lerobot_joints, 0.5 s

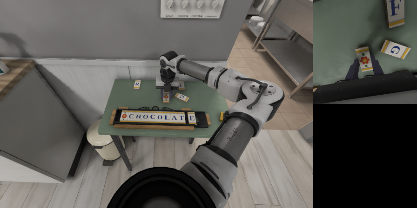R joints 46 95 -101 93 -86 79 -136, 785 -2 22, 0 0 -100, 5 -100 0, 34. Torso joints 607. Camera 247 6 594, 64 5 -77, 8 -100 0
{"j1.pos": 46.0, "j2.pos": 94.9, "j3.pos": -100.8, "j4.pos": 93.4, "j5.pos": -85.7, "j6.pos": 78.7, "j7.pos": -136.1, "grip.pos": 31, "t1.pos": 607.0}

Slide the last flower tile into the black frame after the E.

{"j1.pos": 58.0, "j2.pos": 97.7, "j3.pos": -97.6, "j4.pos": 102.7, "j5.pos": -84.2, "j6.pos": 80.8, "j7.pos": -138.9, "grip.pos": 21, "t1.pos": 606.8}
